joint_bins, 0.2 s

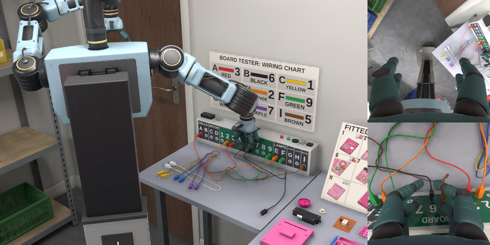R joints -34 55 20 89 61 -72 -52, 285 -556 86, 1 0 -100, 78 62 0, 17, tips 19 -17 131, 19 17 131, -19 17 131, -19 -17 131. L joints 121 9 -91 82 -60 98 -15, 411 -32 530, 0 0 -100, 0 -100 0, 112, tips 19 66 131, 19 -66 131, -19 -66 131, -19 66 131. Torso joints 863. Base. Camera -1314 -152 936, 91 -8 -40, -11 -99 -5

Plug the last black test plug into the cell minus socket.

108 110 149 145 118 124 173 40 128 128 128 128 128 128 128 128 128 128 128 128 128 128 128 128 128 128 128 255 128 128 128 128 128 128 128 128 128 128 128 128 128 128 128 128
